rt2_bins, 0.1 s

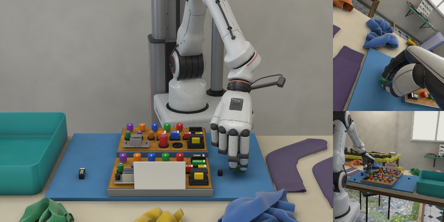R 698 -1 46, 0 0 -100, 89 -45 0, 9, tips 22 52 176, 33 82 178, 9 82 178, -14 57 89, -30 56 80. Base. Camera 1850 -422 684, -91 17 -37, 19 98 -1

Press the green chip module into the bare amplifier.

0 122 126 139 128 127 109 255 128 128 128 128 128 128 128 128 128 128 128 128 128 128 128 128 128 128
